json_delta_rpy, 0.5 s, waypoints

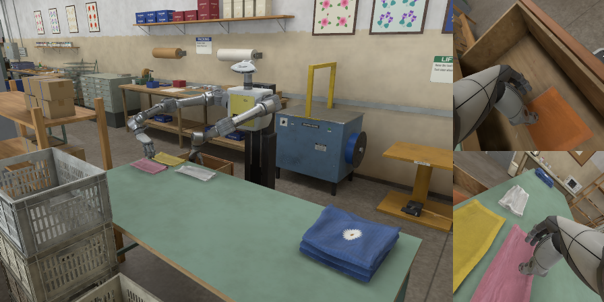R 726 -301 886, 0 3 -100, 7 100 3, 51, tips 13 17 134, 25 84 135, 6 84 135, -11 85 131. L 383 -190 719, 1 46 -89, 0 89 46, 53, tips 13 -16 134, 25 -85 135, 6 -85 135, -11 -86 131. Base. Camera 1885 1365 1600, -71 -62 -33, -65 76 -1

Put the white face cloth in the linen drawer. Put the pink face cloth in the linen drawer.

{"right": {"position": {"x": 4.6, "y": -1.5, "z": -8.5}, "rotation": {"roll": -0.2, "pitch": -0.3, "yaw": 1.9}, "grip": 0.50, "thumb": {"thumb_x": 0.3, "thumb_y": -0.2, "thumb_z": 0.0}, "index": {"index_x": 0.0, "index_y": 0.1, "index_z": 0.0}, "ring": {"ring_x": 0.0, "ring_y": 0.1, "ring_z": 0.0}}, "left": {"position": {"x": 24.4, "y": 49.2, "z": 131.9}, "rotation": {"roll": -12.8, "pitch": -0.1, "yaw": 0.2}, "thumb": {"thumb_x": -0.1, "thumb_y": 0.2, "thumb_z": 0.2}, "index": {"index_x": -0.1, "index_y": 0.1, "index_z": 0.0}, "middle": {"middle_x": 0.0, "middle_y": 0.1, "middle_z": -0.1}, "ring": {"ring_x": 0.0, "ring_y": -0.2, "ring_z": 0.0}}, "base": {"forward": -0.2, "left": 0.0, "turn_left": 0.0}}
